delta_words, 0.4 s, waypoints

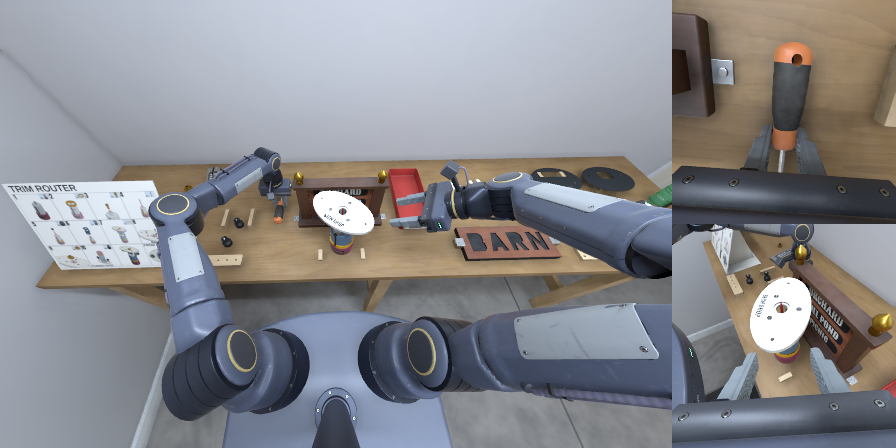R 158 452 337, -73 61 30, 37 0 93, 60. L -224 712 572, 0 100 0, -100 0 -2, 26. Base. Head -3 56. Camera 729, 0 83 55, 100 0 0

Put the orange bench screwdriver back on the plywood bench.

R right 0 ccw 1 L right 1 down 1 open 18 B500500500
